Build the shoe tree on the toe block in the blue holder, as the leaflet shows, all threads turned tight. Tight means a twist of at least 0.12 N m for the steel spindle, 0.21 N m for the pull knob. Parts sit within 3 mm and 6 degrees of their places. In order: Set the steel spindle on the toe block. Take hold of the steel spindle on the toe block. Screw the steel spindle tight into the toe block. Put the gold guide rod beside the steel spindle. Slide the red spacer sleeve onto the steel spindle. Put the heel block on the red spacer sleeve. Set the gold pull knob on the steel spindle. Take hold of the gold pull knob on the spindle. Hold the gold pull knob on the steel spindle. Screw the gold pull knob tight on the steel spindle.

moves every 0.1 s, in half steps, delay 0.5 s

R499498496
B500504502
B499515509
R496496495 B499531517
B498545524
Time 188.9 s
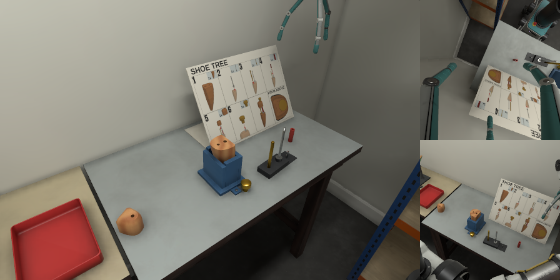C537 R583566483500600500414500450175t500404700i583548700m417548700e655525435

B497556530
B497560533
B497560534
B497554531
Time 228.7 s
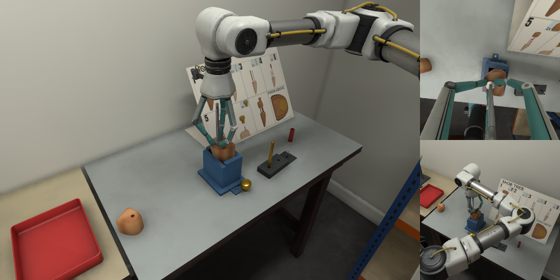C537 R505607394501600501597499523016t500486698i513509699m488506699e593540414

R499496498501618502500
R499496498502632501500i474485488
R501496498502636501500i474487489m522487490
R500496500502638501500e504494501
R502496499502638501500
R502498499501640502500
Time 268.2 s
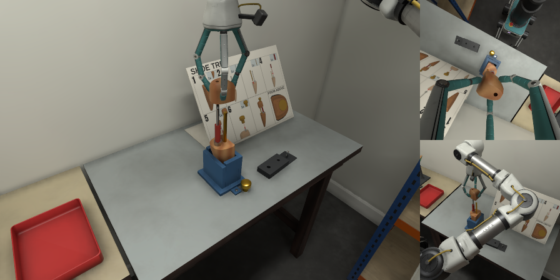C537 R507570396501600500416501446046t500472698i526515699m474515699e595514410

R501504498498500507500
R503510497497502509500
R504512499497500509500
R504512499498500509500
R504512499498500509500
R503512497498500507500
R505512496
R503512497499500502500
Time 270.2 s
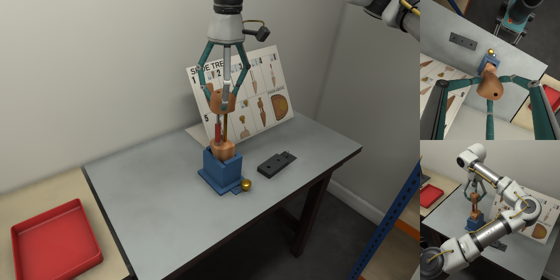C537 R507578396498600498416497446046t500472698i526515699m474515699e598519412

R501510498
R499510498
R499512498500496500500
R499512498500492500500
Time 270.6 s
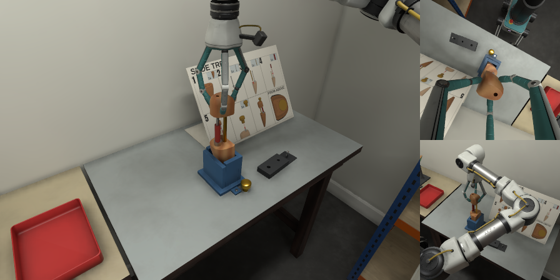C537 R507580396499600499416499446046t500472698i526515699m474515699e597519412

R499512498500486500500e502506501
R499512498500484500500
R499512498500482500500
R499512498500484500500
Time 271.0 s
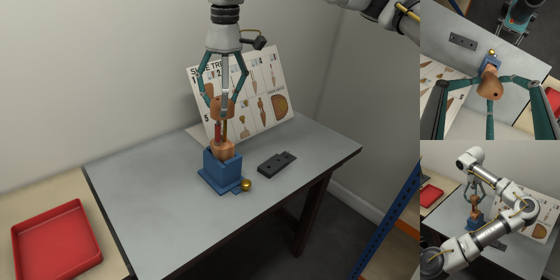C537 R507582396499600499416499446046t500472698i526515699m474515699e597520412

R499512498500484500500
R499510498500488500500
R499510498t500509499i482492495
R499508498500496500500
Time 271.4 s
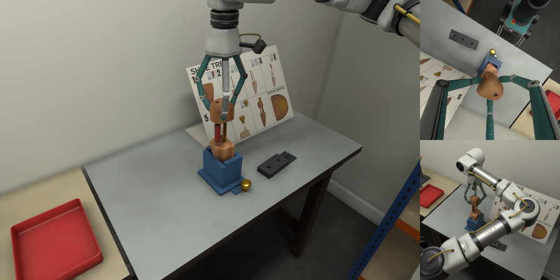C537 R507584396499600499419499441046t500472698i526515699m474515699e597521412

R499506496
hold
R499500496
hold
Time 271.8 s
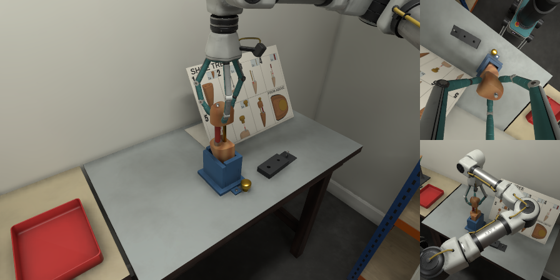C537 R507587396499600499424499435046t500472698i526515699m474515699e597523413

hold
hold
hold
hold
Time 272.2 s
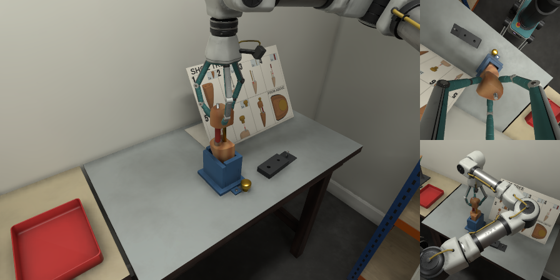C537 R507588396499600499426499433046t500471699i526515699m474515699e597524413

Rt500506499i488494497m511494497
Rt500501500i497499500m503499500
Rt500499500i501500500m499500500
Rt500499500i501501500m499501500
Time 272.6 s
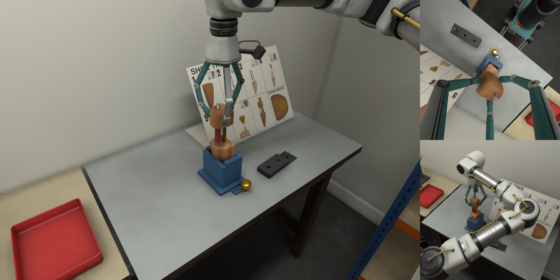C537 R507588396499600499426499433046t500471699i526515699m474515699e597524413

Rt500498500i502501500m499501500
Rt500497500i502501500m498501500
Rt500493500i505503500m495503500
hold
Rt500495500
hold
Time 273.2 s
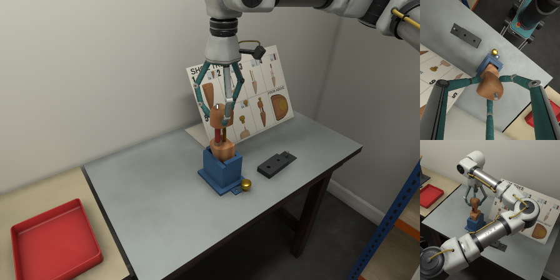C537 R507588396499600499426499433050t500470699i528516699m472516699e597524413

R499494498
R499482498
R499464498
R501440496
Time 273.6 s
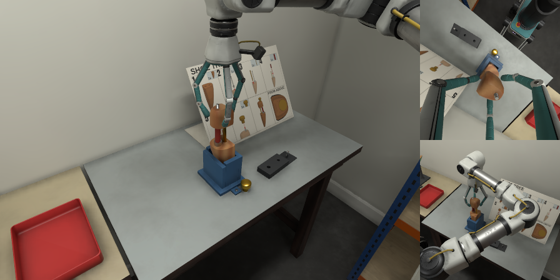C537 R507588396499600499426499433061t500463699i532518699m468518699e597524413

R501422496t500502501i498499501m502499501
R507420494t500508501i493496501m507496501e503462491
R516432489502498499500t500501500i499499500m501500500
R538456474502492499500t500506498i492496498m508496498
R563482458502482499500t500503500i497499500m503499500
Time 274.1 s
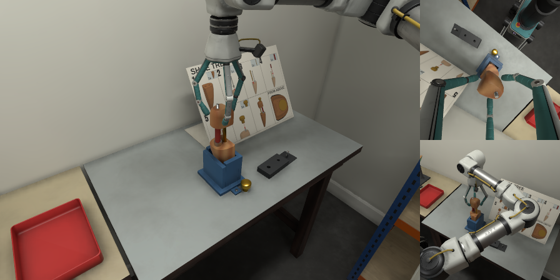C537 R507586396499600498426498433063t500462699i533519699m468518699e597523413

R583516444500470500500i496498500m504498500
R592550439500460500500t500503501i498499501m502499501
R587582441499454498500t500503499i495497499m505497499e576546509
R576604448499450498500t500509498i489493497m511493497e567556509
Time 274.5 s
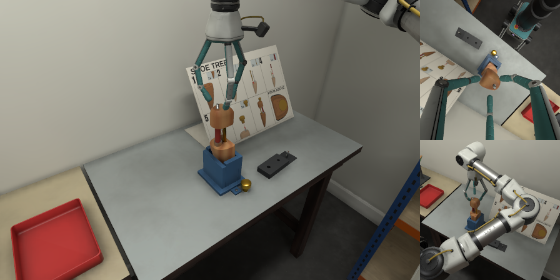C537 R507575396499600499426499433053t500467700i529516700m472516700e597517411

R558620457499448498500t500503500i497498500m502498500e553564509
R544632466500448500500t500499501i503502501m496502501e542572508
R528638475500448500500e525574507
R514640483502450499500
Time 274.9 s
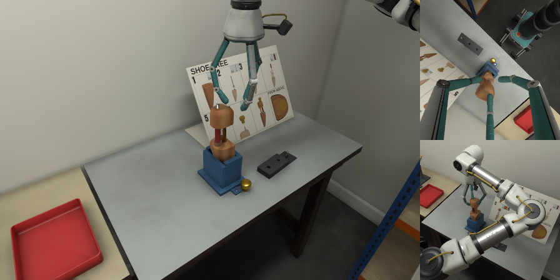C537 R518575389499600500435499424045t500470700i525515699m475514699e606518412

R500636492502452499500
R487630500502456499500
R479612506500466500500
R472592511501476502500
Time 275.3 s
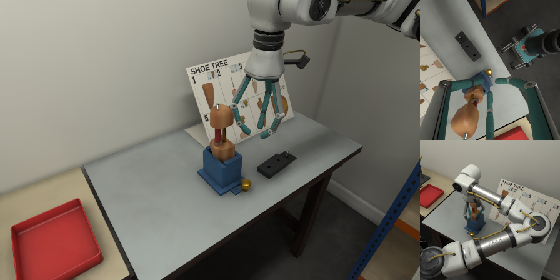C537 R529593382500600500459499409034t500475699i520511699m480511699e615528413

R472566512
R478544509
R485524507
hold
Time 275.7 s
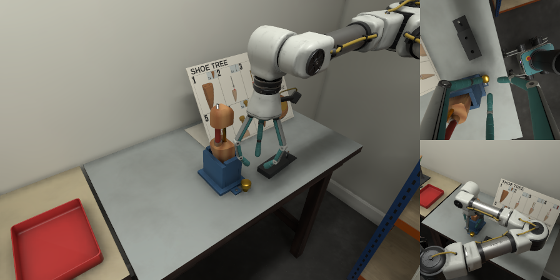C537 R530616381500600500484500401041t500473699i523514699m476513699e615539414

hold
hold
hold
R499516498
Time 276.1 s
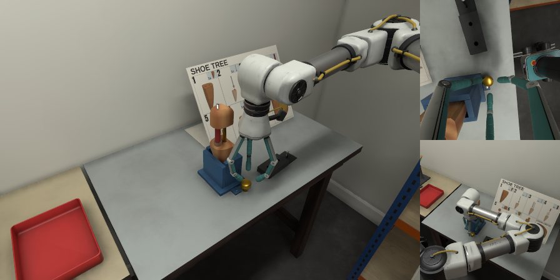C537 R526628383500600500495500400041t500473699i523514699m476513699e611547415

R499532498
R499542498e498516499
R499540498
R499526496
R501514496
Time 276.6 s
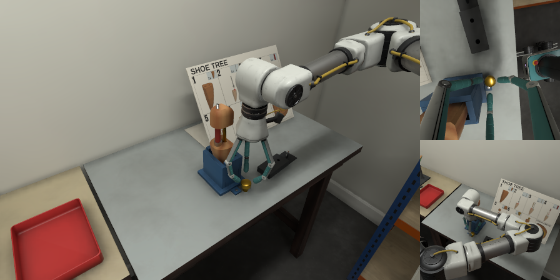C537 R525630383500600500495500400041t500473699i523514699m476513699e611547415

hold
hold
hold
Rt500503500i498499500m502499500
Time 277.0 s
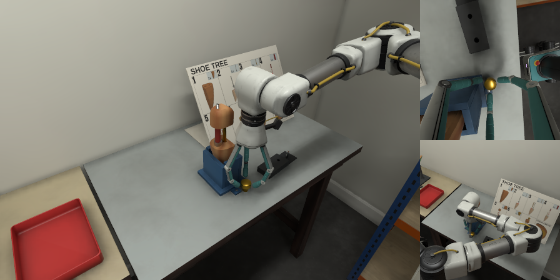C537 R525636384500600500495500400041t500473699i523514699m476513699e610550415

Rt500505500i496498500m504498500
Rt500505500
Rt500505500i496498500m504498500
R499498498i497498500m504498500
Rt500504499i496497499m504498499
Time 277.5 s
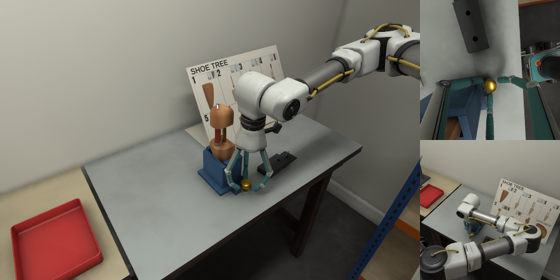C537 R525638383500600500495500400041t500473699i523514699m476513699e610551415

Rt500508497i490494497m510495497
Rt500512496i485491495m514492495
hold
Rm513491495
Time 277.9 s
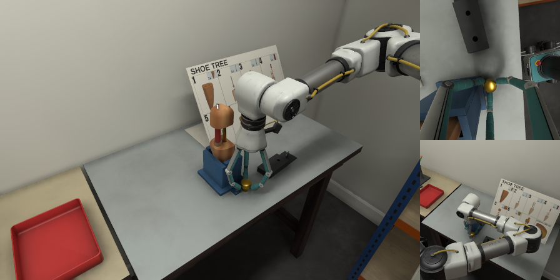C537 R525638383500600500495500400030t500479700i519511699m481511699e610551415

Ri485491494m514491495
hold
Rt500511497i485490494m515492495
hold
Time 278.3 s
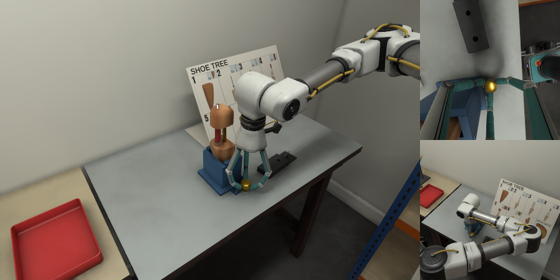C537 R525638383500600500495500400026t500481699i517511699m483510699e610551415

Ri484490494
R499494498
R499480498
R501460496
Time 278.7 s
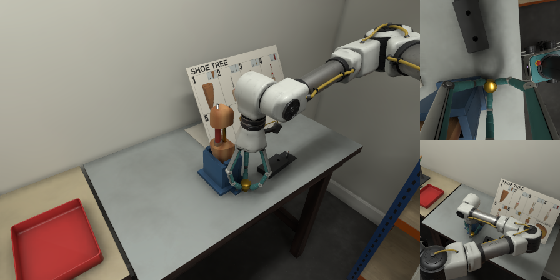C537 R525638383500600500495500400026t500481699i517511699m483510699e610551415

R507430494
R514400490
R521374487499500498500
R527356486
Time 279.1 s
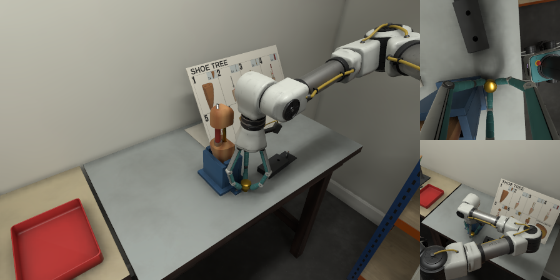C537 R525638383500600500495500400026t500481699i517510699m483510699e610551415

R526350484499490498500e527420494
R523350485499476498500
R516362489501450498500
R507376494501424498500
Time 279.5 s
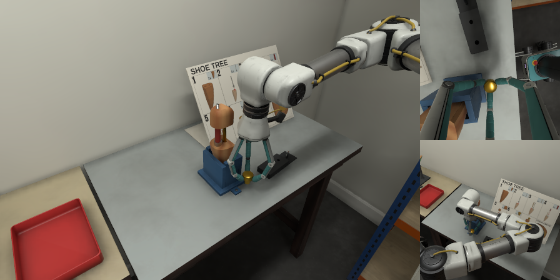C537 R526627383499600500495500400026t500481699i517510699m483510699e611546415

R496388499499404498500
R485394505499394496500
R470400511499392498500e467466495
R457408517499390498500e457468496
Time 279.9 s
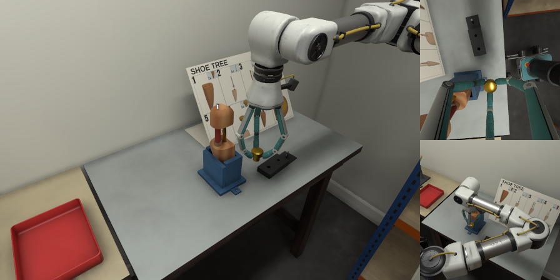C537 R530604381500600500502500400026t500481699i517510699m483510699e615535414

R442420524499390498500e447474497
R430434530499390498500e438466494
R422448534499394498500e433472493
R421464534499400498500e432484495
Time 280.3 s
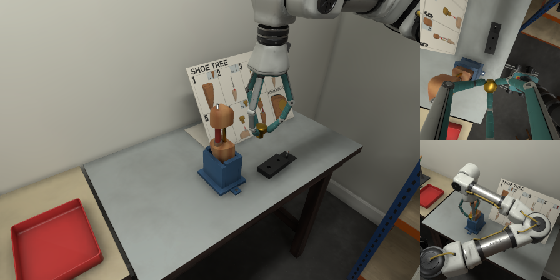C537 R530586381501600500550500413026t500481699i517510699m483510699e614527413

R422476534500420500500
R428484532500442500500
R443490526500466500500
R456496520
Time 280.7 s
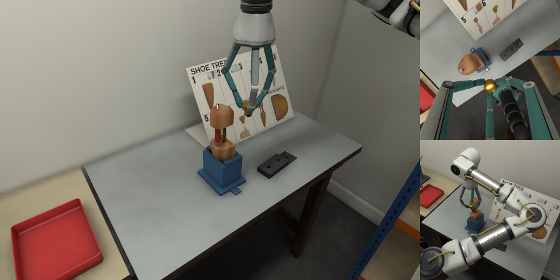C537 R520574386502600500590499457026t500481699i517510699m483510699e606522413

R472496511
hold
hold
R499498498
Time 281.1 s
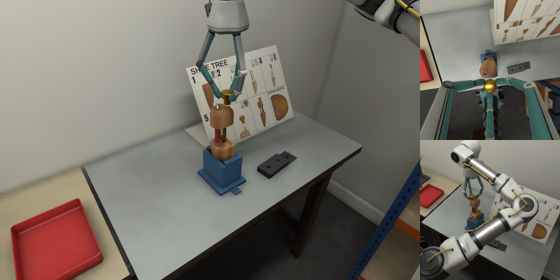C537 R509570392502600500600498498026t500481699i517510699m483510699e594519411

hold
hold
Rm516492494
hold
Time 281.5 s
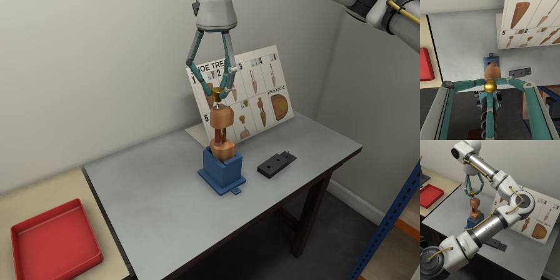C537 R504570394503600500600497502026t500481699i517510699m483510699e589520411

hold
R499500496
R498504494501500502500
R498508494
R501510496
R501510496
R501512498
R499512496
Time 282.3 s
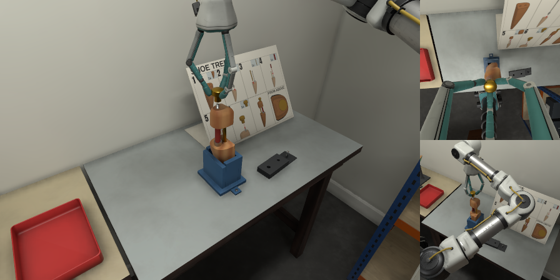C537 R504570394502600500600498502026t500481699i517510699m483510698e589520411

R499510498
R499508498
hold
R501500496
